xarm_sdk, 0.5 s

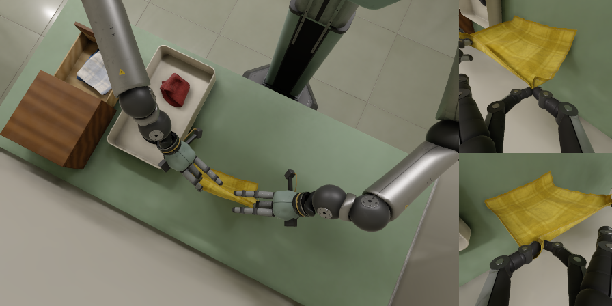R 637 -125 996, 28 45 -85, 8 87 49, 0, tips 0 0 139, 23 99 132, 0 16 145, -23 49 147. L 631 106 1009, 36 -44 -82, -19 83 -53, 0, tips 0 4 145, 23 -102 129, 0 -12 144, -23 -104 128. Base. Camera 622 -5 1783, -12 -6 -99, -46 89 0
right.set_servo_cartesian([636.7, -125.4, 995.8, 149.8, 12.0, 167.7])
right.set_gripper_position(0)
right.move_thumb(0.0, -0.5, 139.2)
right.move_index(23.0, 98.8, 132.4)
right.move_middle(0.0, 16.0, 144.8)
right.move_ring(-23.0, 49.0, 146.8)
left.set_servo_cartesian([630.9, 106.5, 1009.0, -147.1, 12.7, -159.2])
left.set_gripper_position(0)
left.move_thumb(0.0, 3.7, 145.2)
left.move_index(23.0, -102.3, 129.3)
left.move_middle(0.0, -11.7, 143.9)
left.move_ring(-23.0, -103.6, 128.1)
base.move(0.0, 0.0, 0.0)

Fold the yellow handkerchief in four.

right.set_servo_cartesian([667.5, -140.3, 971.4, 153.4, 12.4, 171.9])
right.move_thumb(0.0, 3.4, 137.3)
right.move_middle(0.0, 1.4, 138.8)
right.move_ring(-23.0, 49.3, 146.8)
left.set_servo_cartesian([645.6, 90.3, 989.2, -150.0, 11.7, -161.6])
left.move_thumb(0.0, -7.3, 139.7)
left.move_middle(0.0, 2.6, 137.5)
left.move_ring(-23.0, -104.1, 128.5)
base.move(-0.2, 0.0, 0.0)
